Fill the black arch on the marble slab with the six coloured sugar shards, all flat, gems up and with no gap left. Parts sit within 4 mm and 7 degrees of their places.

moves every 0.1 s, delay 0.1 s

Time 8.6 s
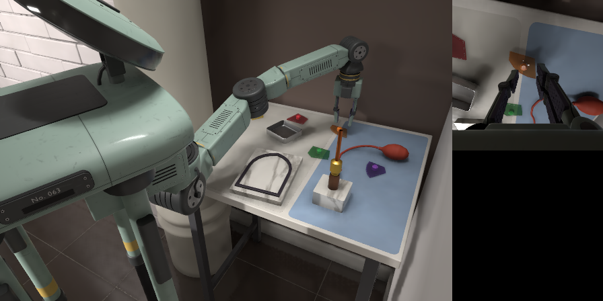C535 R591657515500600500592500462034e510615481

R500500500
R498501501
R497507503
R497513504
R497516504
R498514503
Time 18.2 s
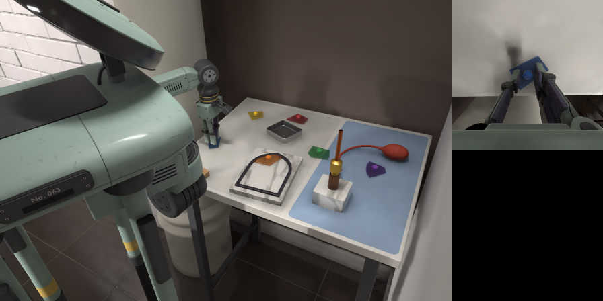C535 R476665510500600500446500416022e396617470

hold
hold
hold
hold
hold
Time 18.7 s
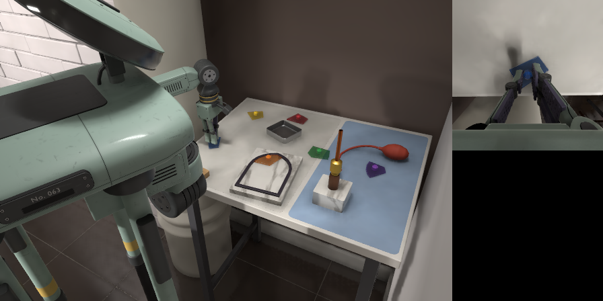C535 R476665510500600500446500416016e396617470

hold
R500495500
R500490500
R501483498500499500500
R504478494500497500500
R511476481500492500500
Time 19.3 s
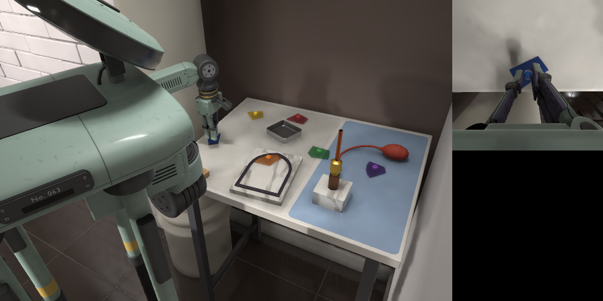C535 R476660510500600500447500415016e397615469

R520477466500486500500
R528482452500481500500
R534488443499476500500
R536495438499474500500e520476506
R536499437499474499500e525486514
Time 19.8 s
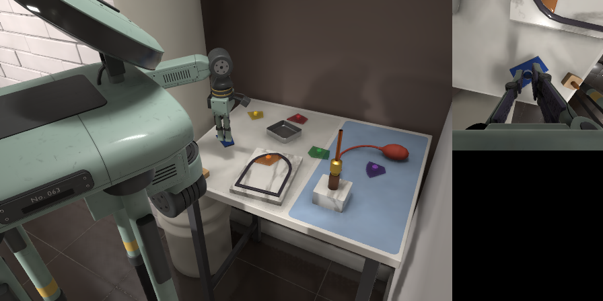C535 R488651490500600501473501404016e402602469

R536500438499474499500e533496523
R537500438499474499500e544499529
R537501438499474499500e554502532
R534502442498476499500e560505531
R527507453498481499500e554506523
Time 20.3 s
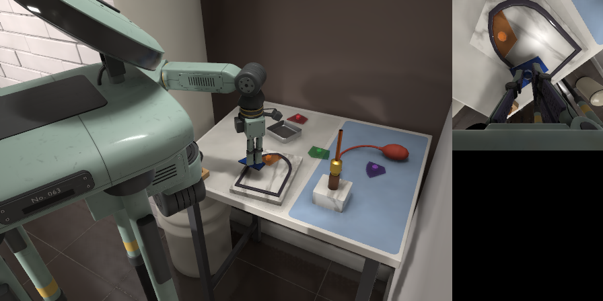C535 R510650454500600501526502404016e423598482

R519512467499486499500e542508516
R511514482499492499500e527515513
R505514493e513515509
R501512499
R500508500500500500500
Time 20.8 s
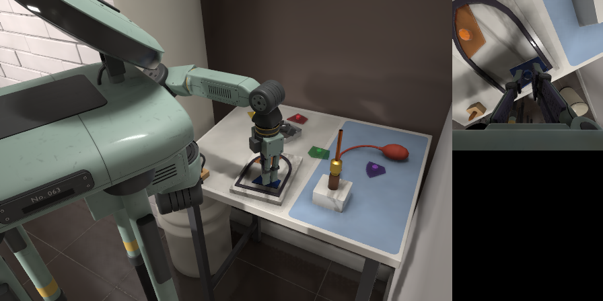C535 R518657442500600500543500410016e442602491

R500504500
hold
R500500500
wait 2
R500501500
R500502500
R500503500
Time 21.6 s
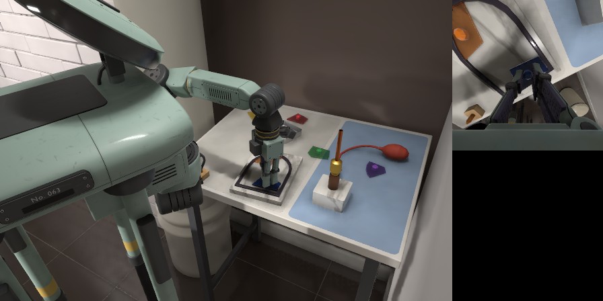C535 R518659442500600500543500410016e442603491

R500504500
R500504500
R500503500
R500502500
R500502499
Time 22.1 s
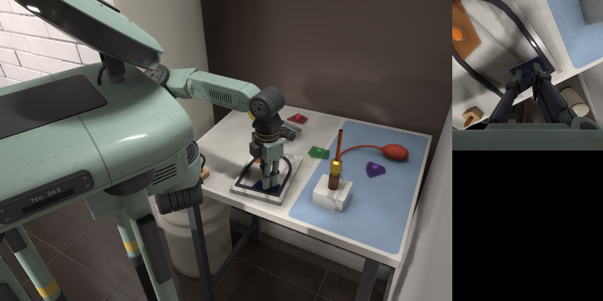C535 R518661442500600500543500410016e442604491

hold
R501501498
hold
hold
R500500500
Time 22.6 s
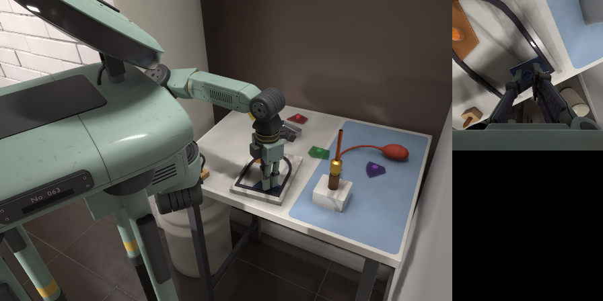C535 R518661442500600500543500410016e443604491

hold
hold
hold
R500500500500500500512
hold
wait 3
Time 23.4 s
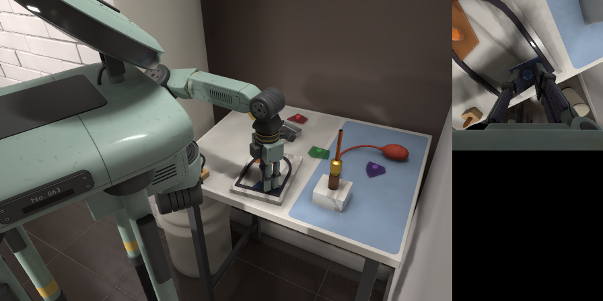C535 R518661442500600500543500410028e443604491

R500497500
R500492499
R501484500
R503477502500500500506
R512474509
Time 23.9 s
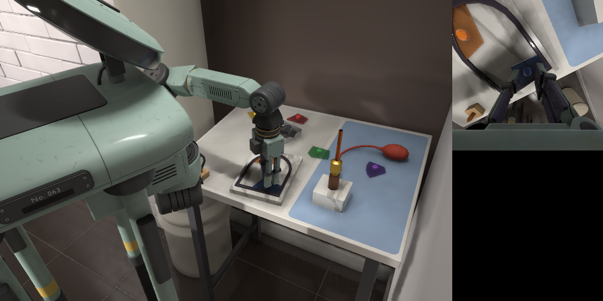C535 R518656442500600500543500410028e443602491

R525472517500499500500
R540477523
R553482528
R559489527
R564495525501499499500
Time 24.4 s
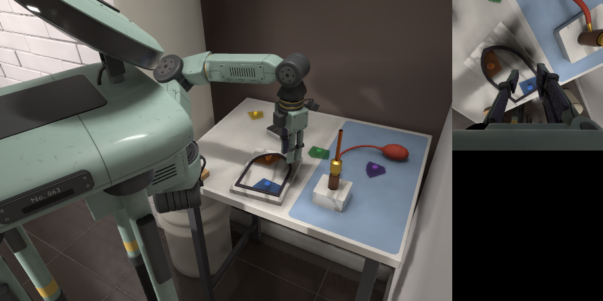C535 R538643454500600499544500410034e454597490

R565500519501499499500
R565501513501499499500e556504492
R567501507
R569501503501499499500
R566505498
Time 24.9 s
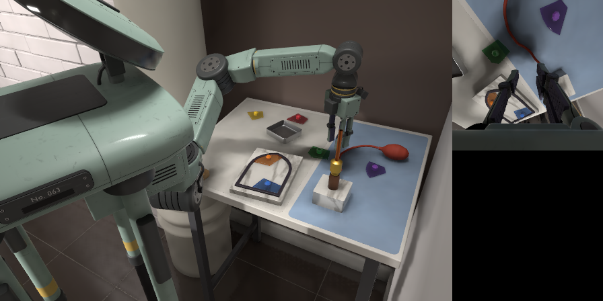C535 R574643462499600499545500411034e485597487

R563510493
R551517492
R535523493501499498500
R520526496
R507525499
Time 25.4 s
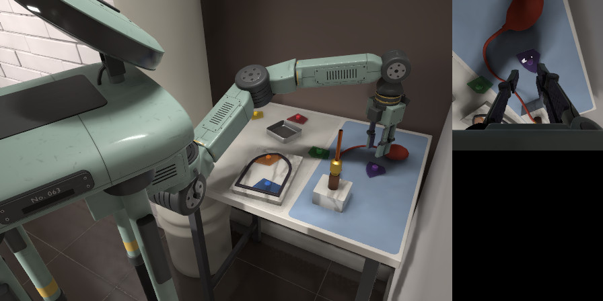C535 R599649460499600499546500411034e512603475

R502522499
R500515500
R500508499
hold
hold
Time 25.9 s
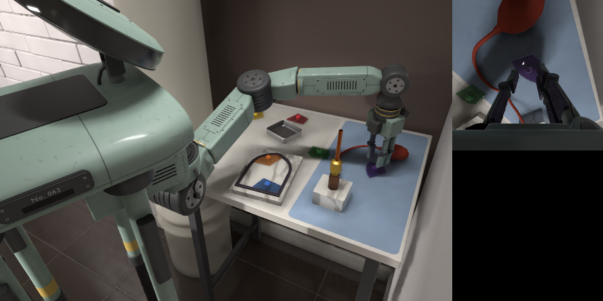C535 R601659460500600500547500411034e513607476

R500505500
R500510500
R500512500
R500511500
R500509501
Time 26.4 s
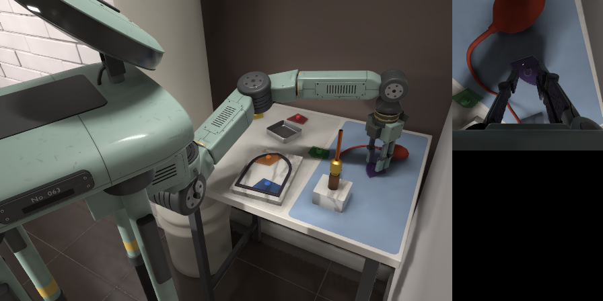C535 R601663459500600500546500411034e513609477

R500506501
R500503500
hold
hold
R500500500500500500466
hold
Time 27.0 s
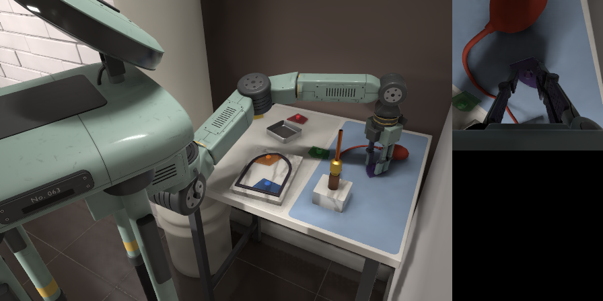C535 R601665460500600500546500411034e513610477

hold
hold
hold
hold
hold
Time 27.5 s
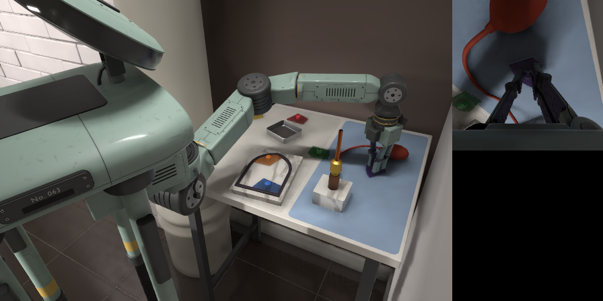C535 R601665460500600500546500411016e513610477

hold
hold
hold
R500495500
R500489500
R500480500500501500500
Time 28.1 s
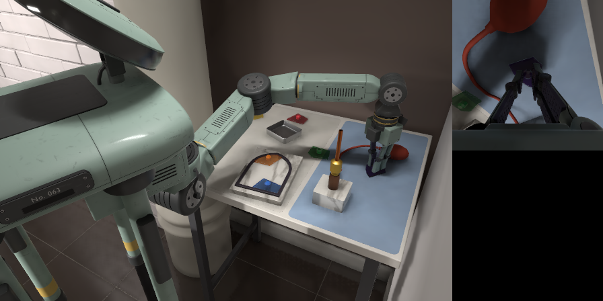C535 R601665460500600500546500411016e513610477

R498472500500502500500
R493468500500507500500
R487469501500514500500
R478472503500525501500
R468475503500536501500
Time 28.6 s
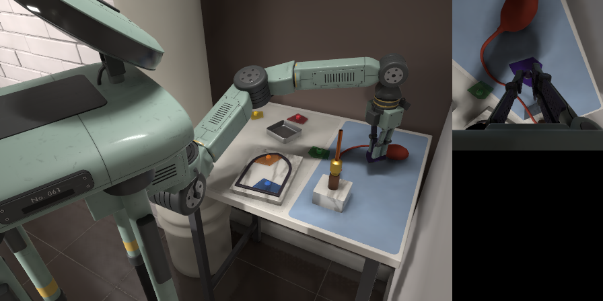C535 R598650460501600500536500407016e510603477

R460484503500544501500
R456493504500549501500
R454499505500551501500
R454500505500551501500
R454501504499552501500
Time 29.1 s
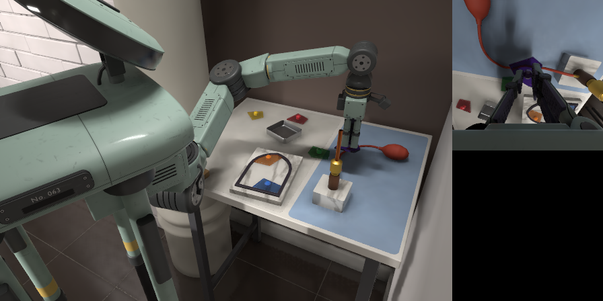C535 R577643461501600501456501410016e492602486

R454501504500551502500e462506514
R455501504500551502500e458496509
R455500504500550501500e458498507
R454500504500551501500e456499505
R456501504499550502500e458502504
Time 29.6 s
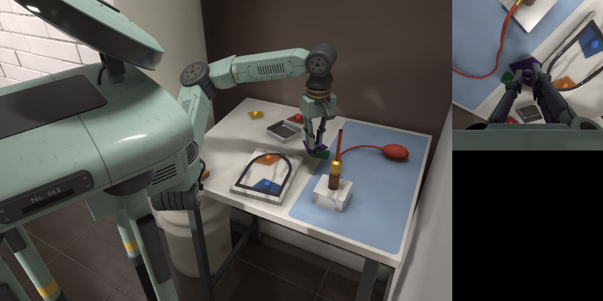C535 R552643463501600501401501486016e469605493

R460505503500546502500e461501501
R464510503500540501500e462503500
R475516502499528501500e471503499
R484522501499518501500e481509501
R493525501500509501500e490512503
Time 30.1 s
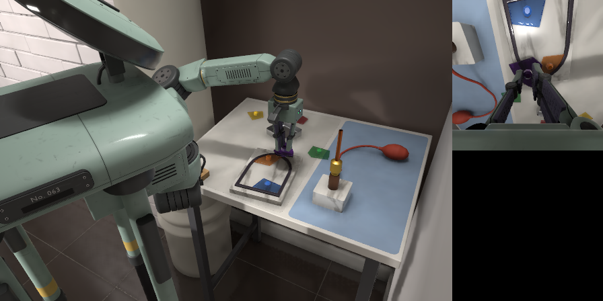C535 R532647464501600500419500559016e449606493

R497525501
R499518500
R500512500
R501506500
hold
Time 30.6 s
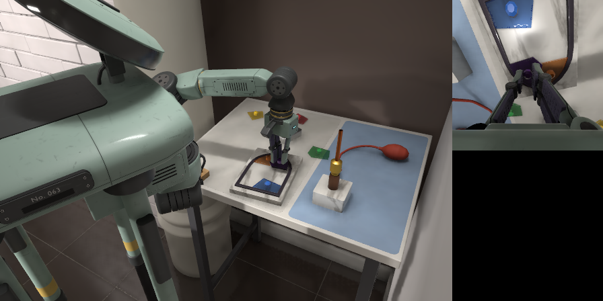C535 R530658464500600500424500565016e446611494

hold
hold
R499501499500499500500
R499502499500497500500
R500503500
R500503500
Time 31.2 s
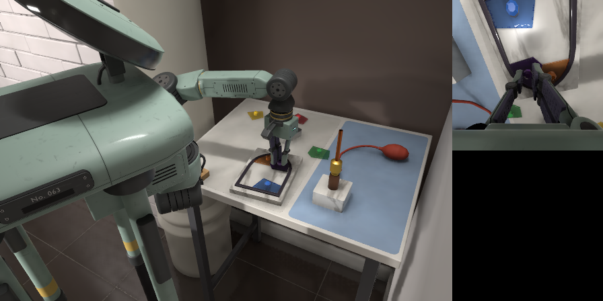C535 R530659464500600500423500564016e446612494

R500503500
R500503500
R501503501
R501502502
R501501502
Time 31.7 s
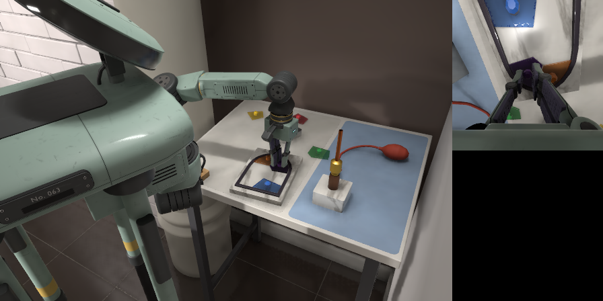C535 R530660464500600500422500563016e446612495

hold
R500501501
hold
hold
R500501501500500500512
hold
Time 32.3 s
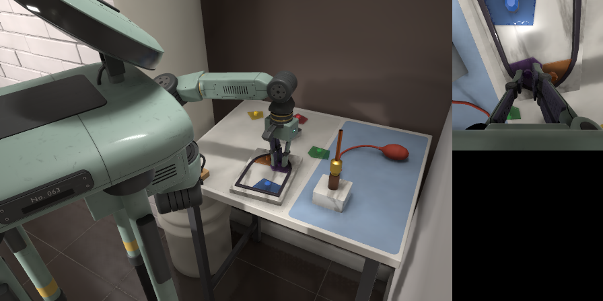C535 R530661465500600500423500563016e446613495

R500501500
hold
hold
hold
R500498500
R500494500
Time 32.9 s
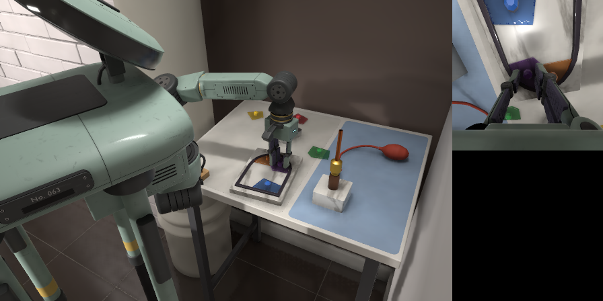C535 R530661465500600500423500563028e446613495

R503489501500499500500
R507484503500497500500
R518481510500490500506
R535482520500481500500
R548487526500475500500
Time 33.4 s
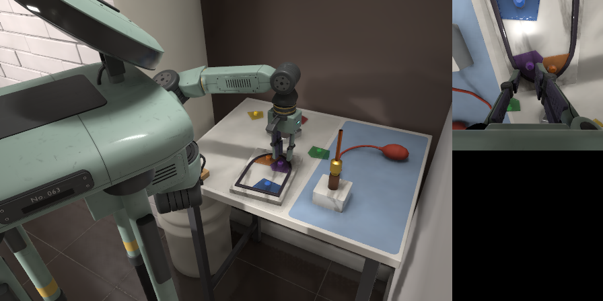C535 R534654467500600500418500558029e449609494

R552494528501473500500
R550501528501474499500
R547508526501475499500
R535514519501481499500
R518516510501490499500
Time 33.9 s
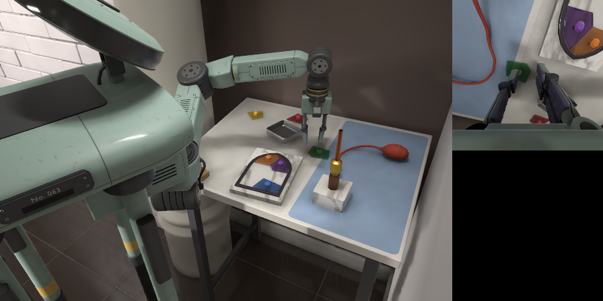C535 R560652482499600499401499514034e471604493

R506515504
R501512501
R500507500
hold
hold
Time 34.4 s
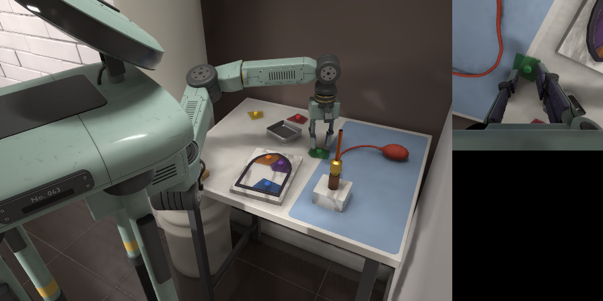C535 R565659485500600500400500505034e475607493

R500506500
R500511500
R500512500
R500511500
R500509500
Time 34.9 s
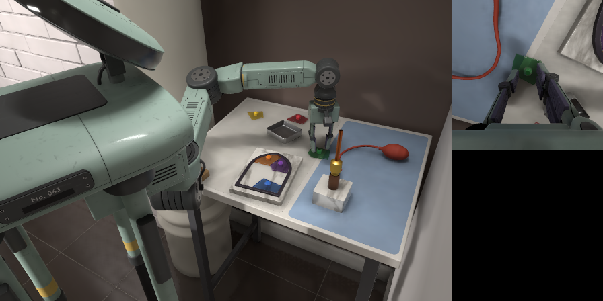C535 R565662485500600500400500505034e475608493

R500507500
hold
R500501500
R500500500500499500466
hold
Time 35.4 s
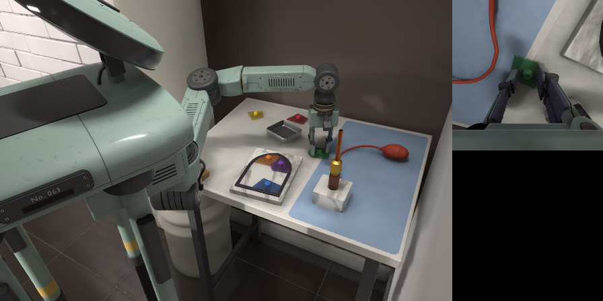C535 R565665485500600500400500505034e475610494

hold
hold
hold
hold
hold
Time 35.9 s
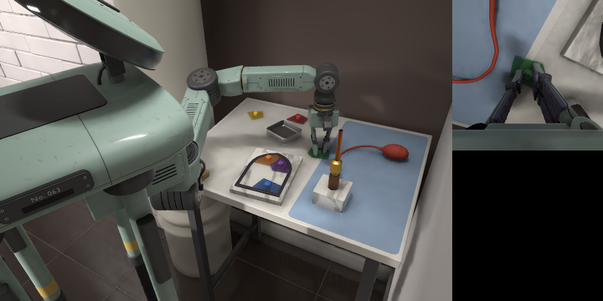C535 R565665485500600500400500504016e475610494

hold
hold
hold
R500495500
R500490500
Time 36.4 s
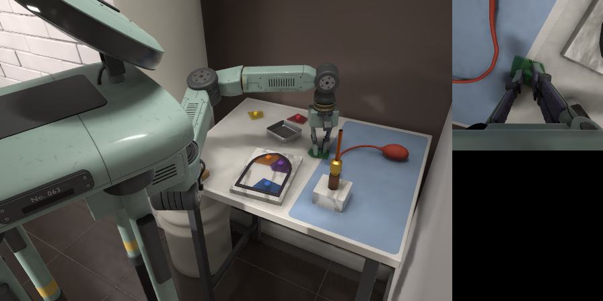C535 R565665485500600500400500504015e475610494

R499483500
R498478499500497500500
R494476497500490500500
R489476495500481500500
R481482492500469500500
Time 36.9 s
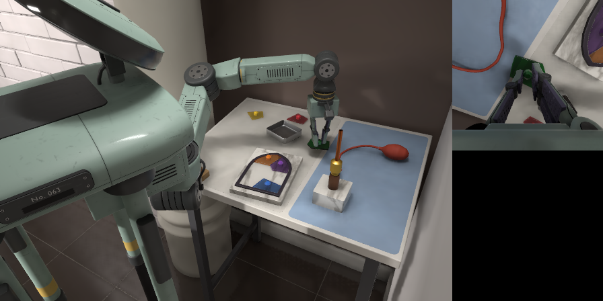C535 R563655484500600500400500494015e474605492

R475489490500458500500e477490499
R472495488499452500500e474494500
R469499487499448500500e473501502
R467500486499445500500e471498500
R468500486499445500500e472500500
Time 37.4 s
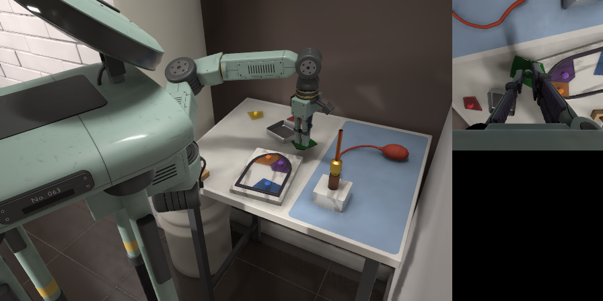C535 R548650477501600501440501420015e461600492

R468500486499446501500e472497498
R468501486499446501500e472501498
R468500487499445500500e472501496
R468500487499445500500e471503496
R468500486500445500500e470497493
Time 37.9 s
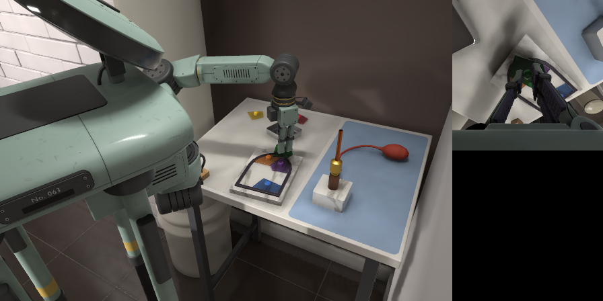C535 R531650469501600500538500407015e445599490

R469500487500447501500e472497492
R471500488499451501500e474501493
R476502490499458500500e478506495
R483506493499469500500e484504496
R489511496499481501500
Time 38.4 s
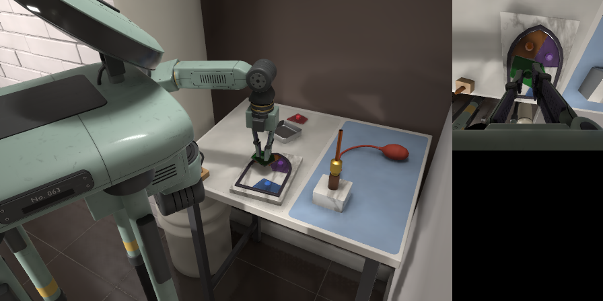C535 R516651463501600501596499471015e430600486

R495514498500491501500
R499514499500497500500
R500511500
R500509500
hold
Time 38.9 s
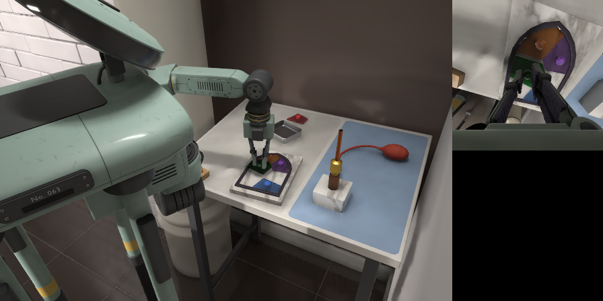C535 R514658462500600500599500483015e427601485

hold
hold
R500501500
R500502500
R500503500
R500503500
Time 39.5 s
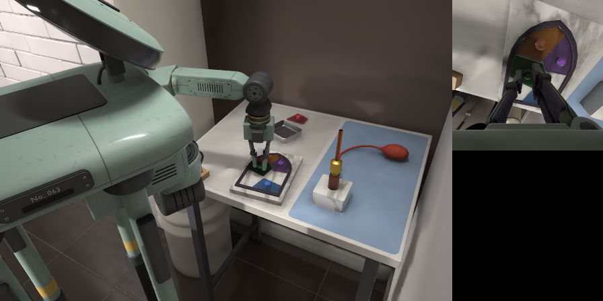C535 R514659462500600500599500483015e427602485

R500504500
R500503501
R500502502
R500502502
R501501502
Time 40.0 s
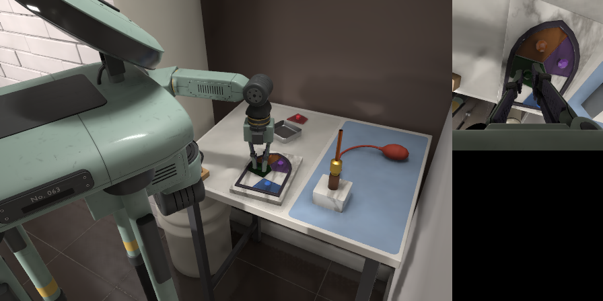C535 R514661462500600500599500483015e427602486

R501501502
hold
hold
R500500500
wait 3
R500500500500500500512
hold
hold
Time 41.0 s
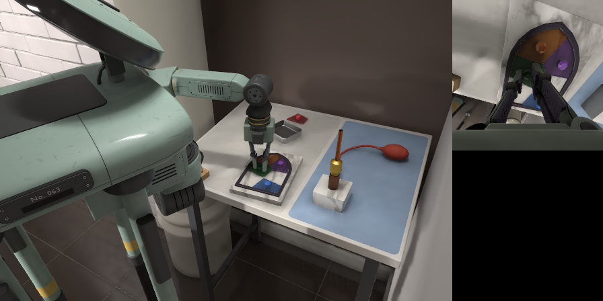C535 R514661463500600500599500483015e427602486

hold
hold
hold
R500499500
R500496500
R500491501
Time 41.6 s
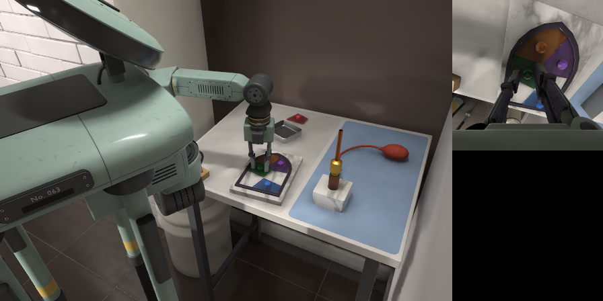C535 R514661463500600500599500483028e427602486

R500485503500501500500
R500482509500506500506
R501482523500516500500
R502485539500526500500
R503491555500536500500
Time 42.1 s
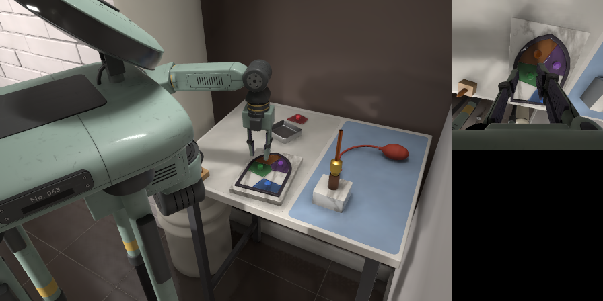C535 R514652470500600500594500467034e426602486

R504496566501544500500
R504499570501547501500
R504500572501549501500
R504501571501548500500
R504501568502545500500
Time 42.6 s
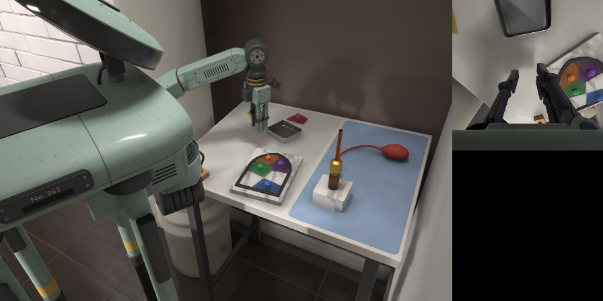C535 R515650506500600499538499407034e430616491

R504500566502544500500e519493504
R504500567502545500500e523485503
R504500566502544499500e526484502
R504502563502543499500e531489503
R503506549502533500500e527492502
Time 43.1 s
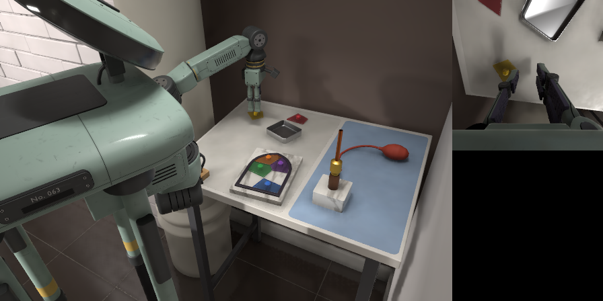C535 R516651542500600498457498410034e442614494

R502511535502523500500e519496501
R501514518502512500500e508501501
R501515507
R501513502
R500509501
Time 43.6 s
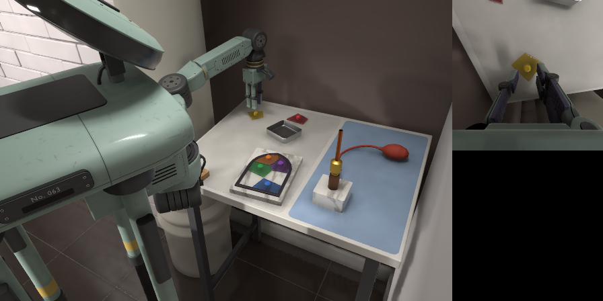C535 R517657555500600499432499426034e451613496

R500505500
hold
hold
hold
R500505500
R500510500
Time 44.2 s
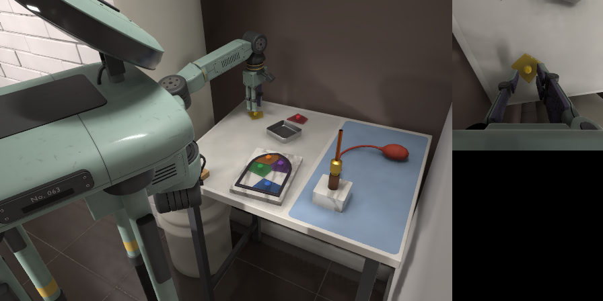C535 R517659555500600500433500426034e451615496

R500512500
R501510501
R500509501
R500507500
hold
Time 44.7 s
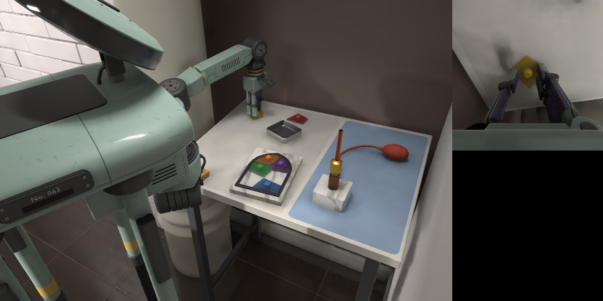C535 R517665555500600500433500426034e450617496

hold
R500500500500500500466
hold
hold
hold
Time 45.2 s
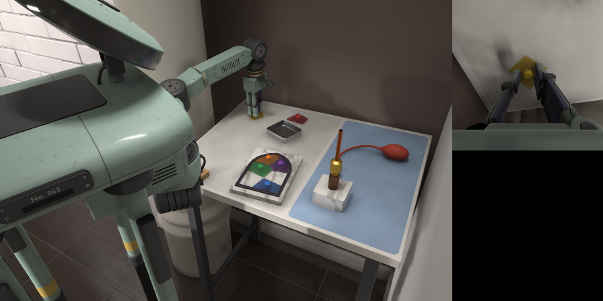C535 R517665555500600500433500426023e450618496

hold
hold
hold
hold
hold
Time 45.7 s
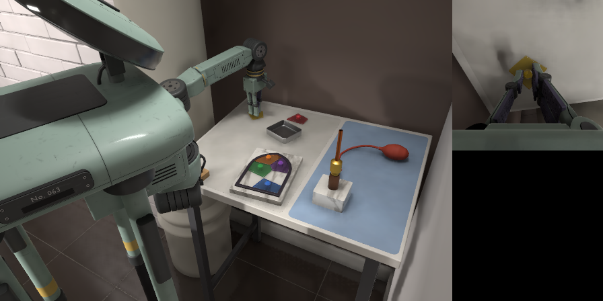C535 R517665555500600500433500426016e450618496

hold
R500495500
R500490500
R500483498
R500478495500497500500
R501476485500489500500
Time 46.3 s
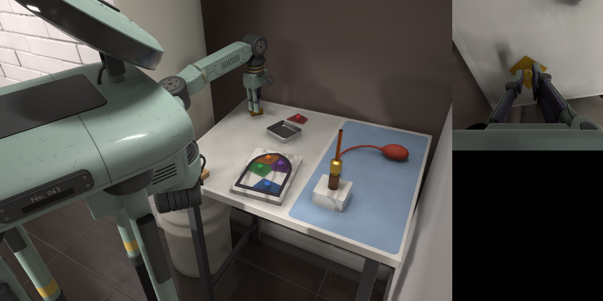C535 R517661555500600500433500426015e450616496

R502476471500480500500
R502483454500469500500
R503488440500460499500
R504494434499456499500e474479488
R504498432498454500500e479476486
